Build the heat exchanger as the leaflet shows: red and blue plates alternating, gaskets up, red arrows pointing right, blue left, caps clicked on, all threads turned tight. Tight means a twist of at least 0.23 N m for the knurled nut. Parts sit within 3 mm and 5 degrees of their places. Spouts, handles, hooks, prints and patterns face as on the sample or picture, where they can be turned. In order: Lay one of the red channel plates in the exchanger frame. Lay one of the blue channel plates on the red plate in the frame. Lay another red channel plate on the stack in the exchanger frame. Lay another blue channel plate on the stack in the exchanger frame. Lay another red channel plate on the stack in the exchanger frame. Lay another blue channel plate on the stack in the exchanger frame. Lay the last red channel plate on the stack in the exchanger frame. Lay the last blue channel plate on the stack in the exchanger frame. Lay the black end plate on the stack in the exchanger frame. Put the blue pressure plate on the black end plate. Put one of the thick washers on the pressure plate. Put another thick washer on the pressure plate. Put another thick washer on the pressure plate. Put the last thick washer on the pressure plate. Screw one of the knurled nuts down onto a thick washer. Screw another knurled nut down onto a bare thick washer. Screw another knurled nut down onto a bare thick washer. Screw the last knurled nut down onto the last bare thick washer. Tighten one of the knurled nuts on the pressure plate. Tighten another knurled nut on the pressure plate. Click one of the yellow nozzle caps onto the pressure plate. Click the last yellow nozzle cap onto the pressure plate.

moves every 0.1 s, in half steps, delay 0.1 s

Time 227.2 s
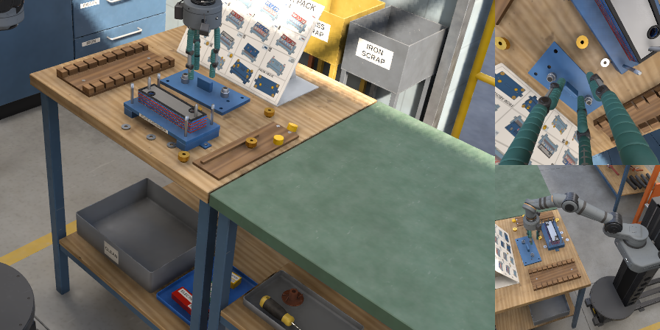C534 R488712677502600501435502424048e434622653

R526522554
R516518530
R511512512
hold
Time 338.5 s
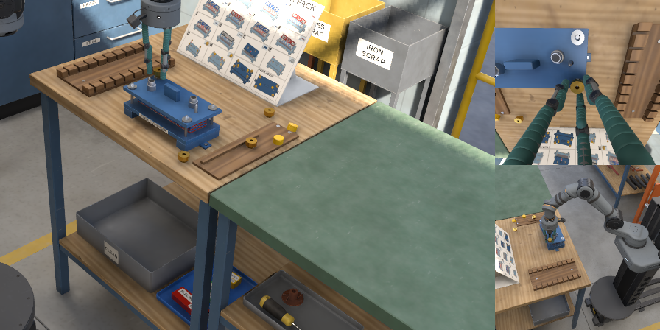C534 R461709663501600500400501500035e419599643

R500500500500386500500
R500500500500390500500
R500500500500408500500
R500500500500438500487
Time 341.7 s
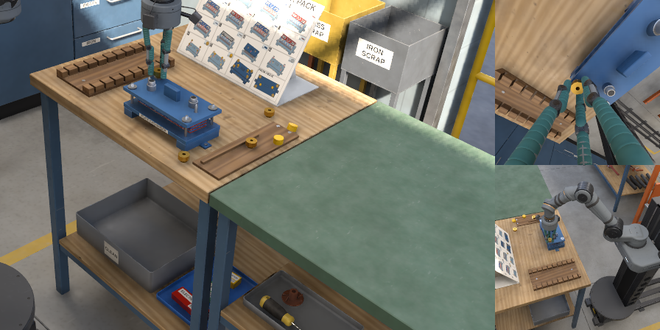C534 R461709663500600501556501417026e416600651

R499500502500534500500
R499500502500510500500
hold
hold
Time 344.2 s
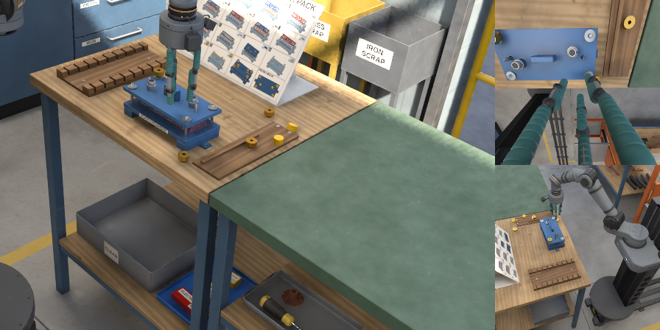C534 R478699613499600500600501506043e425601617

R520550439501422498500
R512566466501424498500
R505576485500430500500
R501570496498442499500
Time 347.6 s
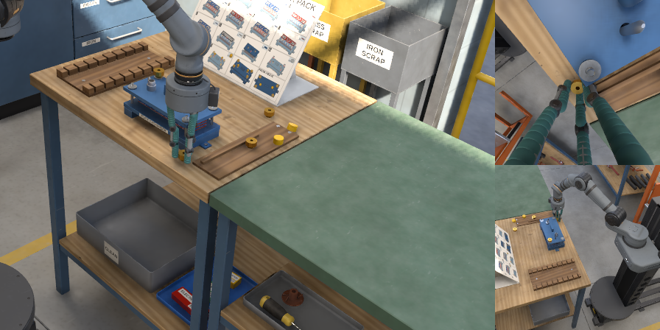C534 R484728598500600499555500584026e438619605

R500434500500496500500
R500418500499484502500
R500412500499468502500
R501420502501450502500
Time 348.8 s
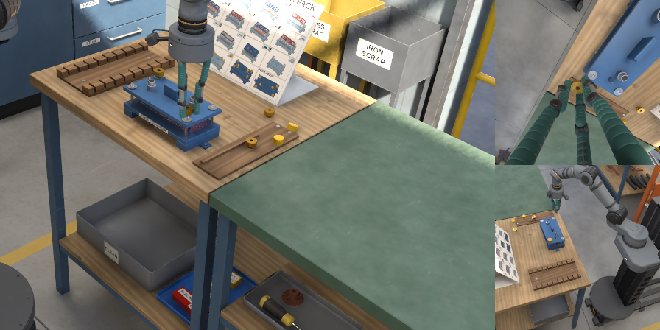C534 R484700602500600499446501584026e429605606

R498500514502418501500
R500500515502418501500
R501502517500418500500
R501502517500418500500
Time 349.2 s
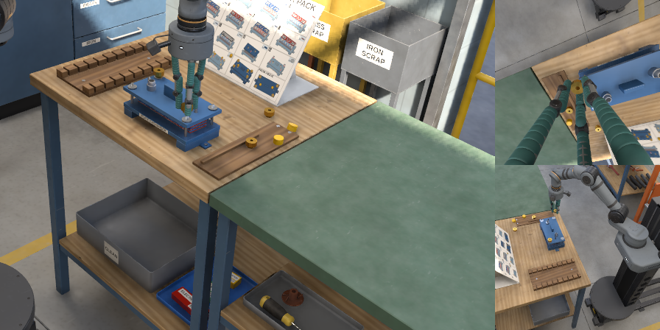C534 R483700606500600500404500529026e428606605

R499500516500416500500
R500500515500416500500
R500500515500418500500
R500504515500420500500
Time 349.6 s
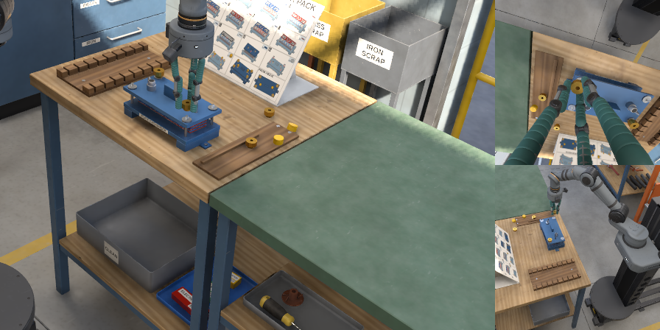C534 R483700610500600500406500466026e428606607

R500510513500426500500
R499516510500440500500
R500516506500456500500
R499514502500474500500
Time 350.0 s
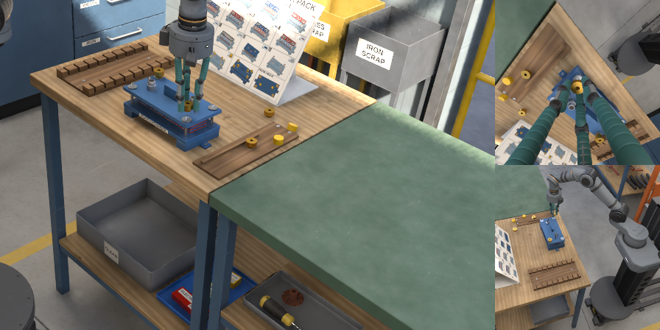C534 R483703612500600500434500425026e429607608

R500512500500488500500
hold
hold
hold
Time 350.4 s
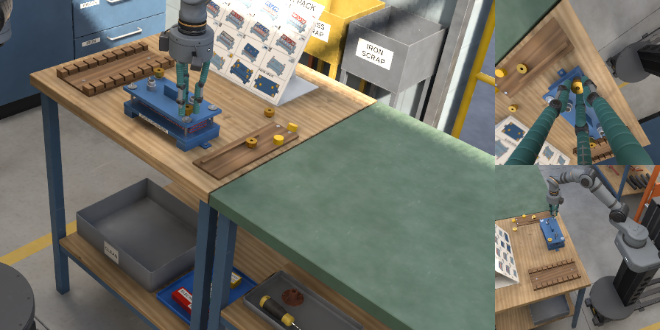C534 R483705612500600500441500419026e430608608

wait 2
R500502500
R499506502
R499508502
R499508502
R500508500
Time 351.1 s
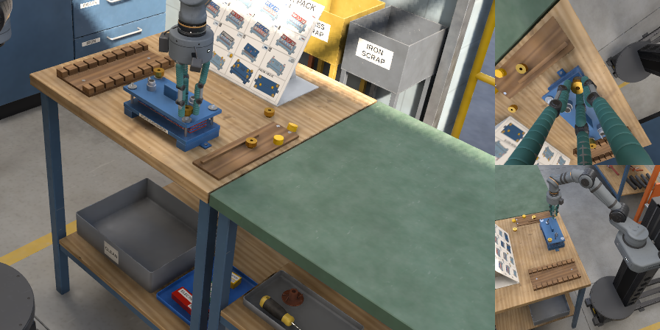C534 R483706613500600500441500419026e430609608

R500510500
R500508500
hold
hold
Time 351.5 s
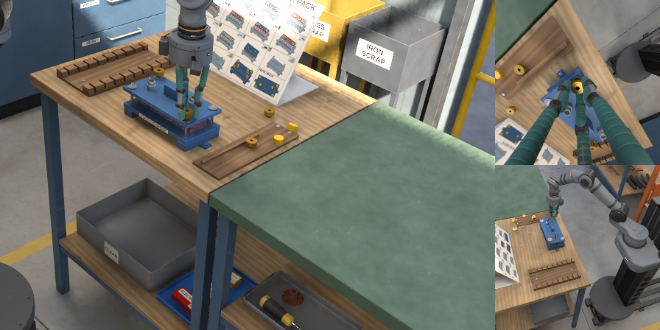C534 R483708612500600500441500419026e430609608

hold
R499500502500524500500
R499500502500552500500
R499502502500580500500
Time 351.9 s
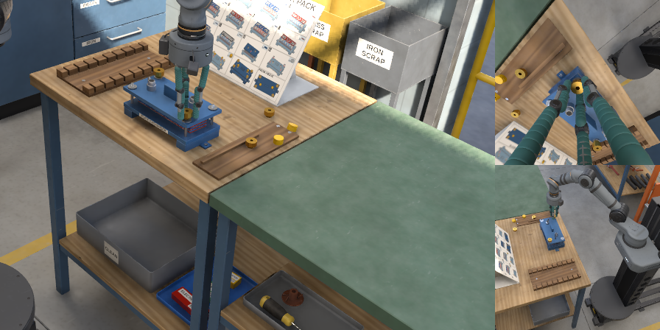C534 R483708612500600500435500424026e430609608

R499502502500602500500
R499502502500610500500
R499502502500612500500
R499502502500614500500
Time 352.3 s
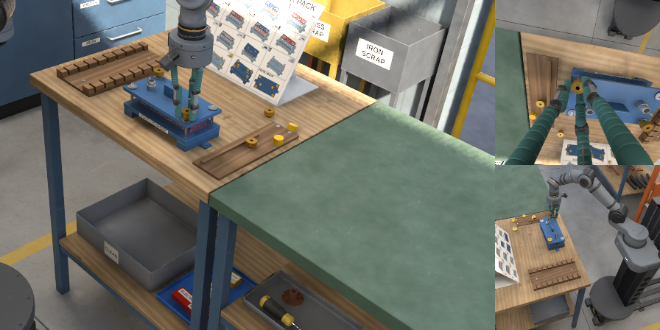C534 R483708612500600500400500495026e431609609

R499502502500614500500
R499502502500614500500e499500502
R499502502500614500500
R499502504500612500500
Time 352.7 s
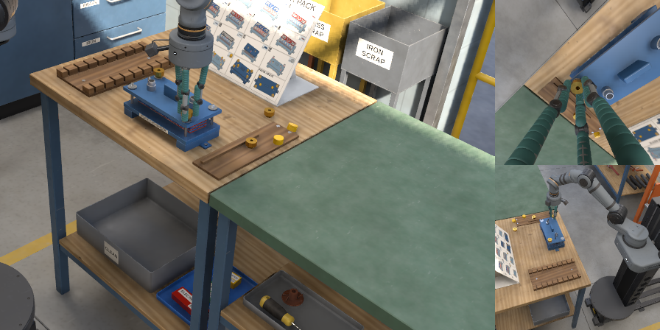C534 R483708612500600500431500573026e431608610

R499502504500612500500
R499502504500614500500
R499502504500614500500
R499500504500614500500
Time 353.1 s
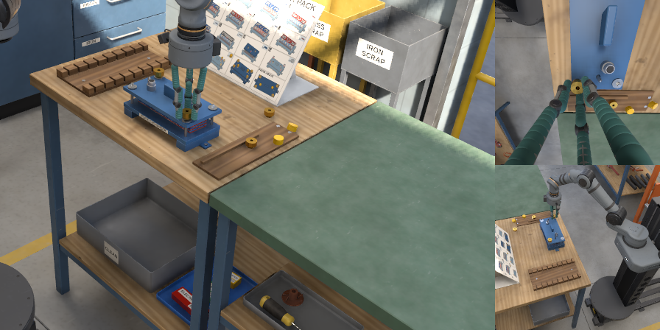C534 R483708612500600500511500599026e431608612

R501500504500614500500
R501500504500614500500
R501500504498612499500
R501500502498614499500
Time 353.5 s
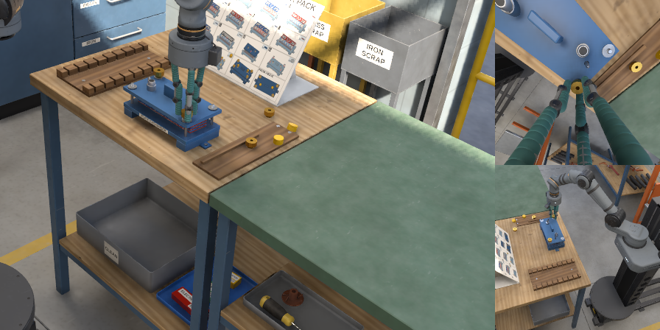C534 R483708612500600500583500556026e431608614

R501500502500614500500
R501500502500612500500e501500504
R501502502500612500500
R501502502500614500500
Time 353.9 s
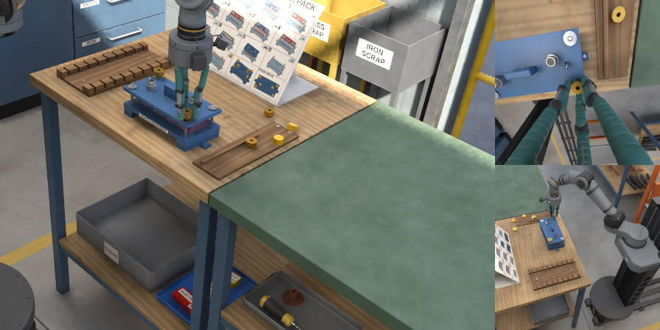C534 R483708612500600500597500474026e431608616

R501502502498614499500
R499502502498612499500
R499502502500610500500
R499502502500590500500
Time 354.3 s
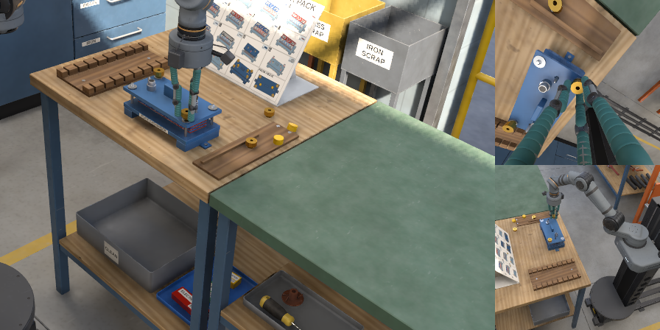C534 R483708612500600500544500410026e431608618

R499502502500564500500
R499500502500536500500
hold
hold
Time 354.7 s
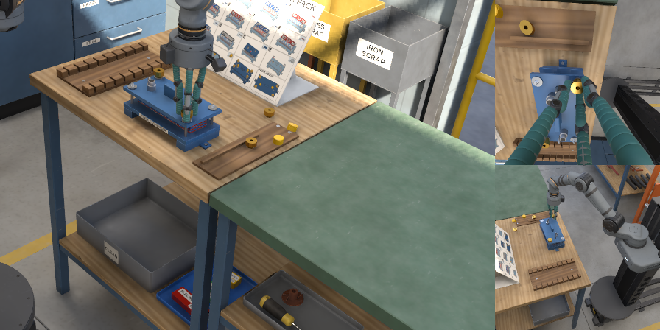C534 R483708612500600500504500400026e431609619

R499502502500476500510
R499502502500448500509
R500500500500420500500
R501500498500400500500
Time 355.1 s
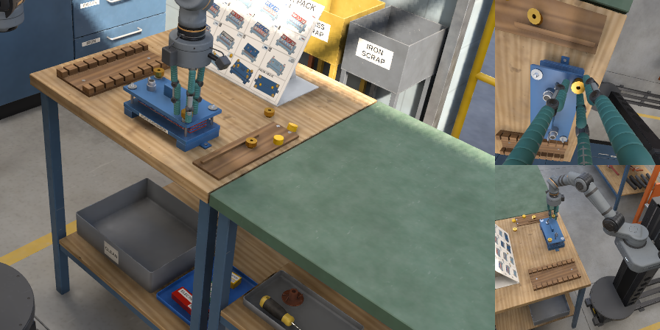C534 R483708613500600500522500403034e431609619

R501500498500390500500
R500500500500388500500
R500500500500388500500
R501500498500388500500e501496482
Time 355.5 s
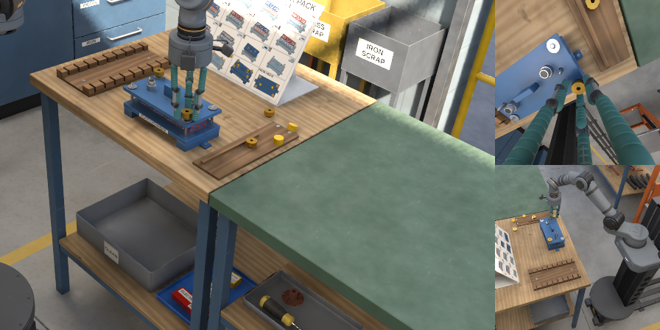C534 R483708613500600500586500448035e431608617

R501498498500388500500
R501498498502390501500
R499500502501390502500
R499502502499390502500
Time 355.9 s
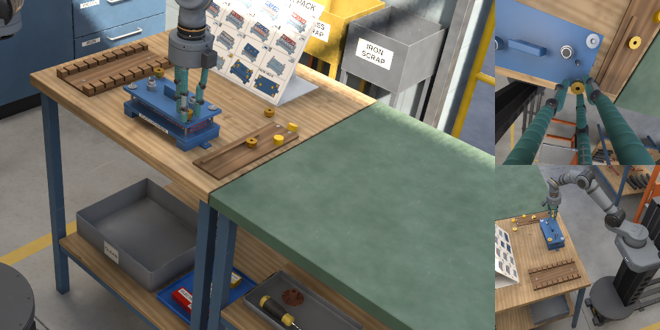C534 R483708612500600500592500540035e431607614

R500502500500388500500
R501500498502388501500
R501498498502390501500
R500500500500390500500
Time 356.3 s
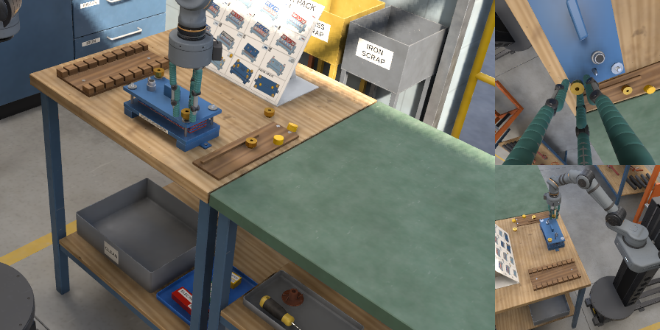C534 R483708613500600500540500592035e431608613

R499500502500388500500
R500500500499388502500
R501500498499388502500
R500500500502390501500
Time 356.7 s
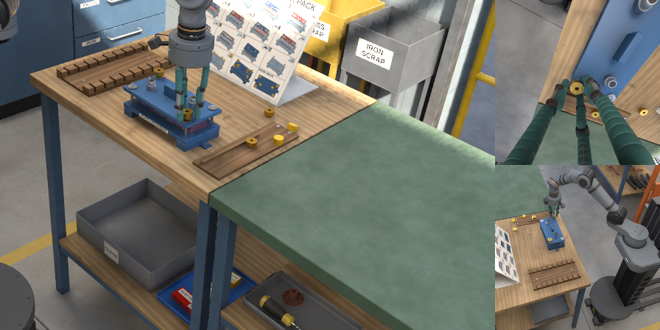C534 R483708612500600500449500586035e431608611

R500500500502390501500
R500500500500388500500
R500500500500388500500
R500500500500388500500
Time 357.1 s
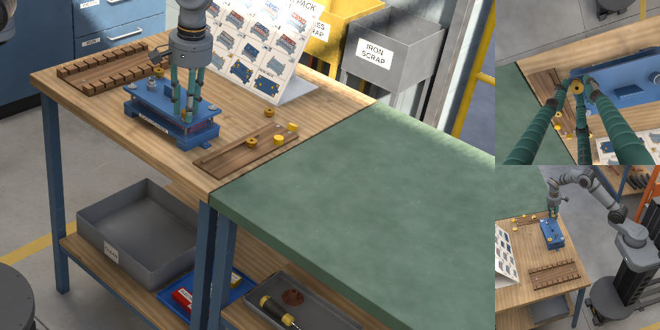C534 R483708613500600500402500518035e431608610

R500500500500388500500
R500500500500394500500
R500500500499412502500
R500500500499442502485
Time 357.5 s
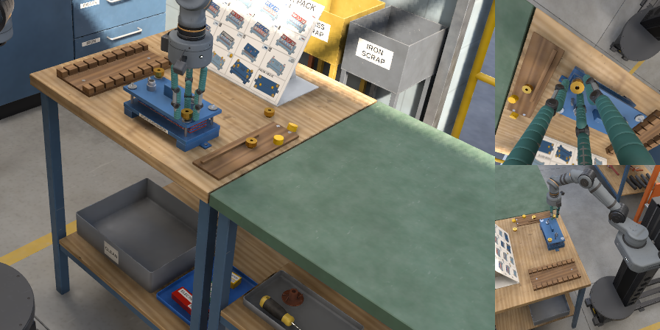C534 R483708613500600500419500441035e431609609

R500502500500492500500
R502500501501540498500
R500500500500578500500e499500498
R499500502500604500500
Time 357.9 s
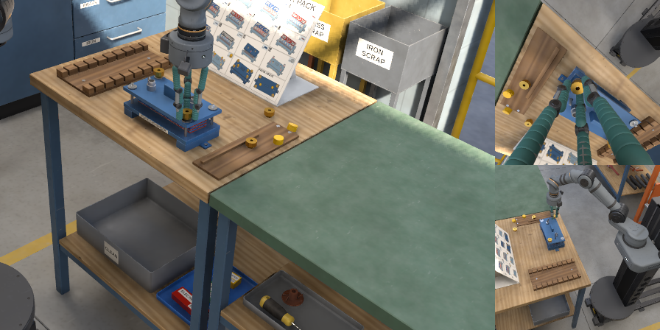C534 R483708612500600500416500446027e431609609

R499500502500614500500
R499500502500616500500
R499500502500616500490
R499500502500616500500
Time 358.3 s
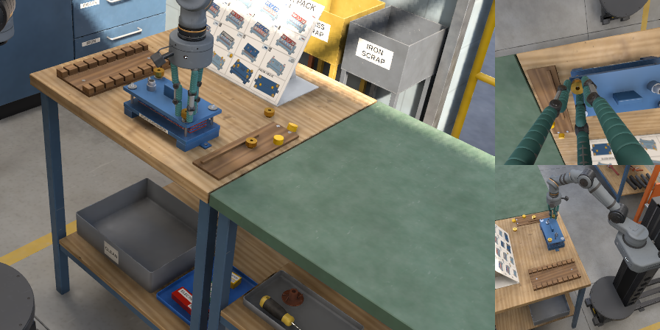C534 R483708612500600500404500528026e431609609

R499500504500616500500
R499500504500616500500
R499500504500616500500
R499500504500616500500
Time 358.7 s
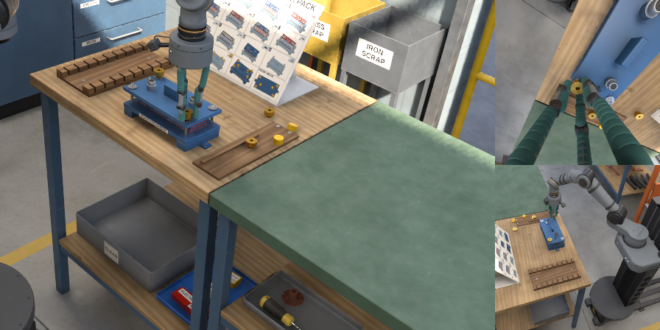C534 R483709612500600500451500587026e431608611

R499500504498616499500
R501500504498614499500
R501500504501616498500
R501500502501616498500e499498504
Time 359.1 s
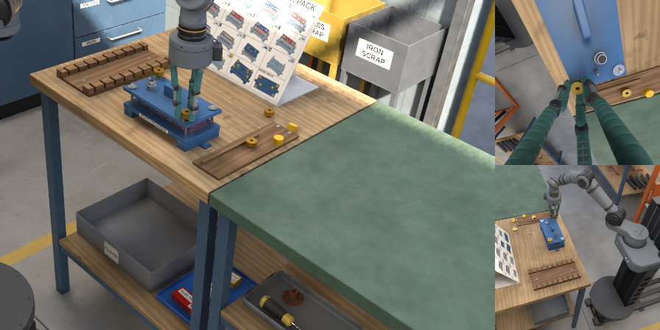C534 R483709612500600500546500589026e432608613

R501500502498614499500
R501500502498616499500
R501500502498616499500
R501500502498616499500
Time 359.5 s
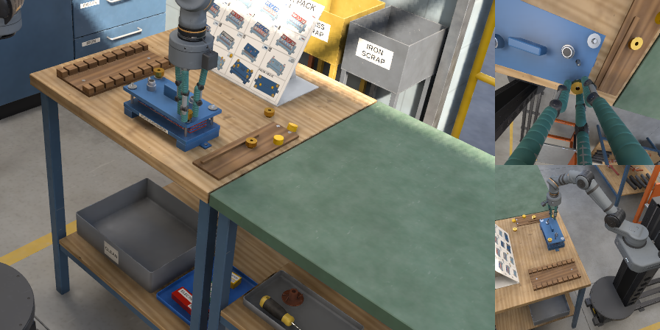C534 R483709612500600500598500521026e432608614

R501500502498616499500
R499500502498616499500
R499500502498616499500
R499500502498616499500
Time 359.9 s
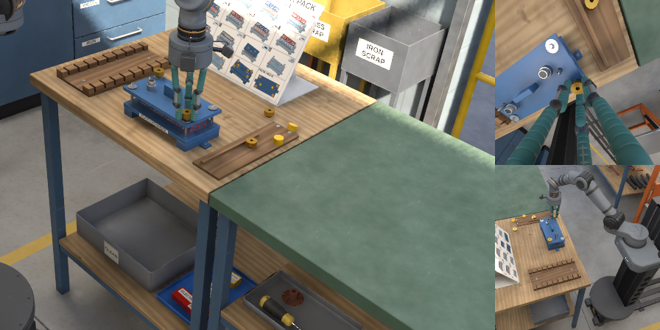C534 R483709612500600501579500438026e431608617

R499500502498614499500
R499500502498612501500e500504506
R499500502498592501500
R499500502500566500500
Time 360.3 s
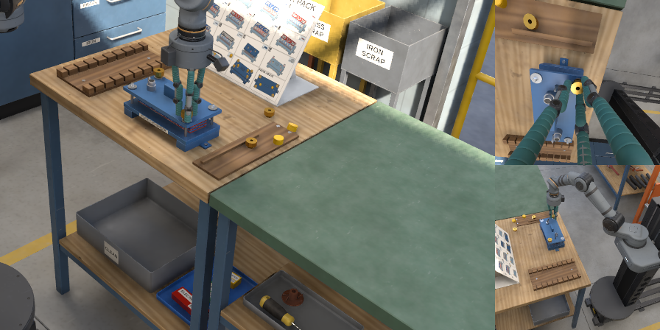C534 R483709612500600500506500400026e431609618

R499500502500536500500
hold
hold
R499500502500474500510
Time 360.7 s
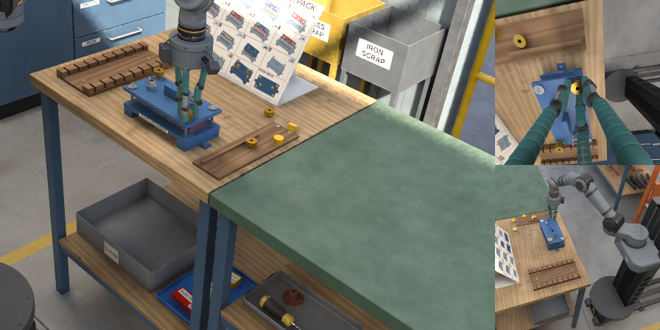C534 R483709612500600500483500401026e431610619

R499500502500446500509
R500500500500418500500
R501500498500396500500
R501498498500386500500
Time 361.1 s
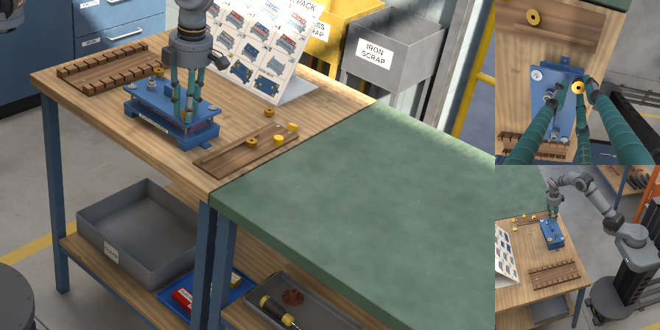C534 R483709613500600500521500402035e431609618

R501498498500384500500
R500500500500384500500
R500500500500384500500
R500500500499384502500
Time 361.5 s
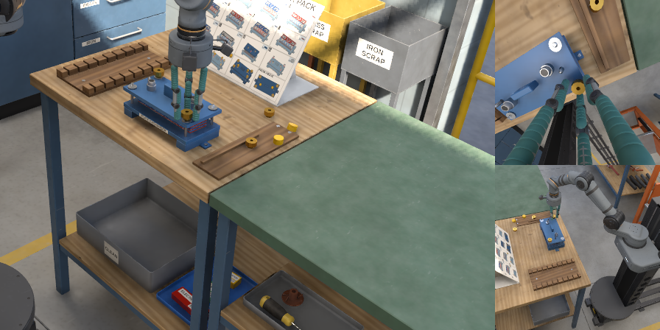C534 R483709613500600500593500463035e431608617

R500500500499384502500
R500500500502386501500
R500500500502386501500
R501500498500384500500
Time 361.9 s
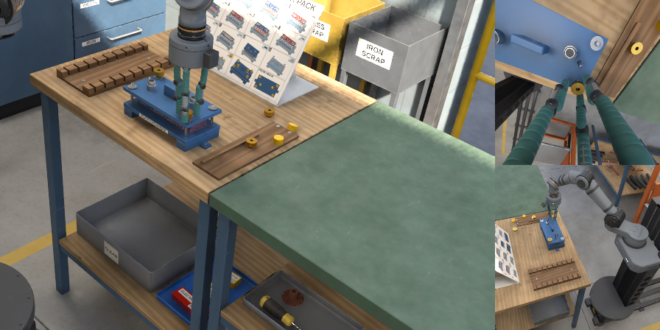C534 R483709613500600500592500538035e431608615

R500500500500384500500
R500500500501384502500
R500500500501384502500
R501502498500384500500
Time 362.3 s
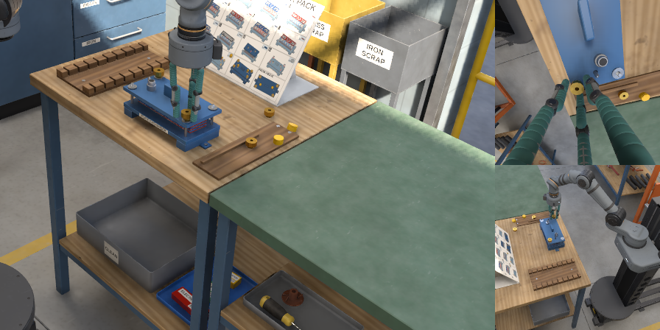C534 R483709613500600500518500598035e431608613

R500500500500386500500
R500500500500384500500
R500500500502384501500e499506483
R500500500501384502500
